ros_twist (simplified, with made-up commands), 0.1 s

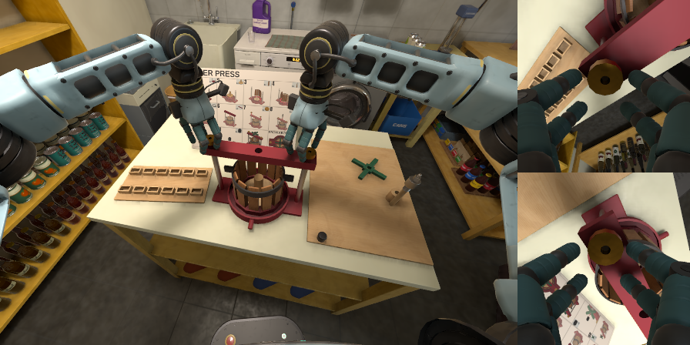R 492 -141 1079, -3 0 -100, -73 68 2, 42, tips 18 -30 131, 19 29 131, -19 25 130, -19 -25 131. L 534 108 1079, 0 0 -100, -80 -59 0, 43, tips 18 31 131, 19 -28 131, -19 -25 130, -19 25 131. Base. Head -4 50. Camera 132 -5 1421, 64 -5 -77, -7 -100 0

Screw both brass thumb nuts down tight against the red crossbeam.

right_twist: {linear: {x: -0.039, y: 0.013, z: -0.004}, angular: {x: 0.05, y: 0.00, z: 2.19}}
right_gripper: {position: 0.041}
right_thumb: {thumb_x: 0.000, thumb_y: 0.000, thumb_z: 0.000}
right_index: {index_x: 0.000, index_y: 0.000, index_z: 0.000}
right_middle: {middle_x: 0.000, middle_y: 0.000, middle_z: 0.000}
right_ring: {ring_x: 0.000, ring_y: 0.000, ring_z: 0.000}
left_twist: {linear: {x: -0.015, y: -0.038, z: 0.001}, angular: {x: -0.01, y: 0.01, z: 2.19}}
left_gripper: {position: 0.041}
left_thumb: {thumb_x: 0.000, thumb_y: 0.000, thumb_z: 0.000}
left_index: {index_x: 0.000, index_y: 0.000, index_z: 0.000}
left_middle: {middle_x: 0.000, middle_y: 0.000, middle_z: 0.000}
left_ring: {ring_x: 0.000, ring_y: 0.010, ring_z: 0.001}
cmd_vel: {linear: {x: 0.000, y: 0.000}, angular: {z: 0.00}}
head: {pan: 0.00, tilt: 0.00}
